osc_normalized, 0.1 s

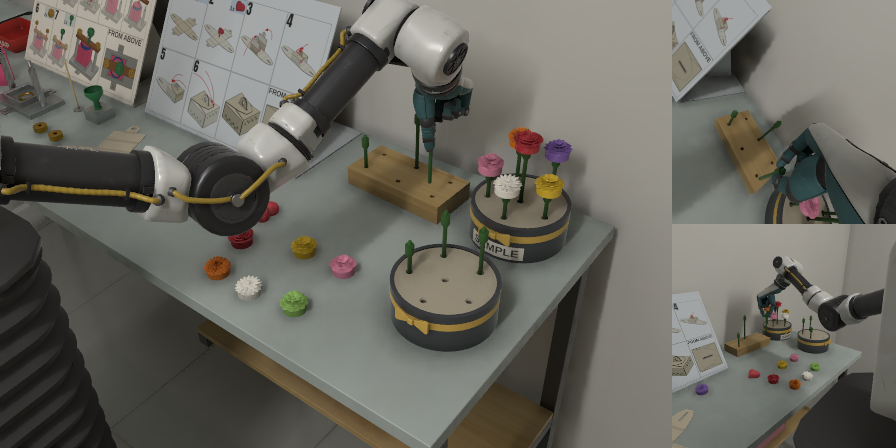R 655 -395 150, 1 0 -100, 93 38 0, 2, tips 15 32 124, 17 54 126, 7 44 66, -10 41 58, -21 40 53. Base. Camera -171 -877 725, 61 50 -61, 60 -80 -5

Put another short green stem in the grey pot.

[-0.138, -0.034, 0.051, -0.001, -0.002, 0.077, 1.00, 0.000, 0.000, 0.000, 0.000, 0.000, 0.000, 0.000, 0.000, 0.000, 0.000, 0.000, 0.000, 0.000, 0.000, 0.000, 0.000, 0.000, 0.000]
